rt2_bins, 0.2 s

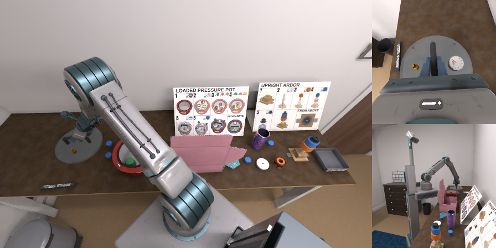R 715 136 145, 47 52 -71, 74 -68 -1, 16. Base. Head -47 50. Camera -6 94 820, 43 -47 -77, -73 -68 1

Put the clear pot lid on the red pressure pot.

0 102 110 150 127 127 132 254 128 128 128 128 128
